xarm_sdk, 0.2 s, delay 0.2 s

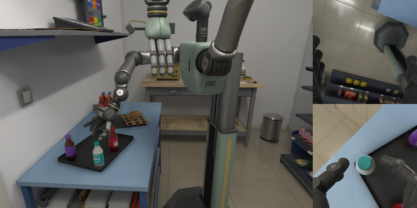R 638 184 183, 55 34 -76, 53 -85 1, 48, tips 0 -34 145, 23 100 131, 0 32 146, -23 100 132. L 386 457 541, 0 0 -100, 0 -100 0, 126, tips 0 76 145, 23 -74 147, 0 -74 147, -23 -74 147. Base. Camera 504 1093 636, -16 -93 -32, -98 18 -1
right.set_servo_cartesian([637.5, 184.2, 182.5, 179.6, -40.1, 32.0])
right.set_gripper_position(326)
right.move_thumb(0.0, -34.0, 144.7)
right.move_index(23.0, 100.5, 131.1)
right.move_middle(0.0, 32.1, 146.3)
right.move_ring(-23.0, 99.8, 131.6)
left.set_servo_cartesian([385.6, 457.3, 540.9, 180.0, -0.2, 0.0])
left.set_gripper_position(850)
left.move_thumb(0.0, 75.7, 144.9)
left.move_index(23.0, -74.1, 146.5)
left.move_middle(0.0, -74.1, 146.5)
left.move_ring(-23.0, -74.1, 146.5)
base.move(0.0, 0.0, 0.0)

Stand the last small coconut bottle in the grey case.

right.set_servo_cartesian([637.4, 185.4, 160.0, 180.2, -40.0, 32.1])
right.set_gripper_position(260)
right.move_thumb(0.0, -29.0, 144.7)
right.move_index(23.0, 102.7, 128.9)
right.move_middle(0.0, 27.1, 146.3)
right.move_ring(-23.0, 103.3, 128.2)
left.set_servo_cartesian([385.6, 457.7, 540.8, 180.0, -0.2, 0.0])
base.move(-0.1, -0.2, 0.0)
